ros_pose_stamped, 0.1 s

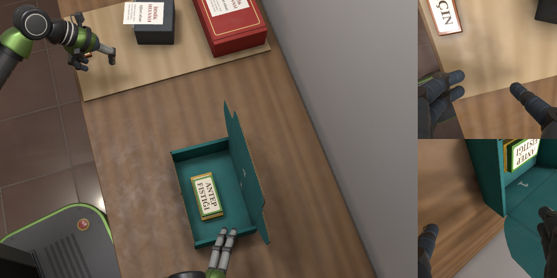R 531 -305 111, 60 37 -71, 27 74 61, 126, tips 0 -75 145, 12 74 147, -12 74 147. L 463 334 95, 16 -2 -99, 89 -43 15, 59, tips 0 39 146, 12 -38 146, -12 -38 146. Base. Camera 433 -381 1208, 16 31 -94, 89 -46 0
right_pose: {position: {x: 0.5306, y: -0.3052, z: 0.1111}, orientation: {x: 0.231, y: 0.895, z: 0.273, w: 0.267}}
right_gripper: {position: 0.1261}
right_thumb: {thumb_x: 0.0000, thumb_y: -0.0749, thumb_z: 0.1453}
right_index: {index_x: 0.0115, index_y: 0.0740, index_z: 0.1469}
right_middle: {middle_x: -0.0115, middle_y: 0.0744, middle_z: 0.1470}
left_pose: {position: {x: 0.4630, y: 0.3338, z: 0.0950}, orientation: {x: 0.843, y: 0.532, z: 0.064, w: 0.051}}
left_gripper: {position: 0.0592}
left_thumb: {thumb_x: 0.0000, thumb_y: 0.0387, thumb_z: 0.1456}
left_index: {index_x: 0.0115, index_y: -0.0377, index_z: 0.1463}
left_middle: {middle_x: -0.0115, middle_y: -0.0376, middle_z: 0.1463}
base: {forward: 0.0000, left: 0.0000, turn_left: 0.000}

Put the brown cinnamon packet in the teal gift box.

right_pose: {position: {x: 0.5307, y: -0.3051, z: 0.1111}, orientation: {x: 0.231, y: 0.895, z: 0.273, w: 0.267}}
right_thumb: {thumb_x: 0.0000, thumb_y: -0.0755, thumb_z: 0.1461}
right_index: {index_x: 0.0115, index_y: 0.0739, index_z: 0.1469}
right_middle: {middle_x: -0.0115, middle_y: 0.0743, middle_z: 0.1471}
left_pose: {position: {x: 0.4497, y: 0.4144, z: 0.0882}, orientation: {x: 0.788, y: 0.615, z: 0.020, w: 0.011}}
left_gripper: {position: 0.0596}
left_thumb: {thumb_x: 0.0000, thumb_y: 0.0387, thumb_z: 0.1457}
left_index: {index_x: 0.0115, index_y: -0.0383, index_z: 0.1464}
left_middle: {middle_x: -0.0115, middle_y: -0.0379, middle_z: 0.1463}
base: {forward: 0.0001, left: 0.0001, turn_left: 0.000}
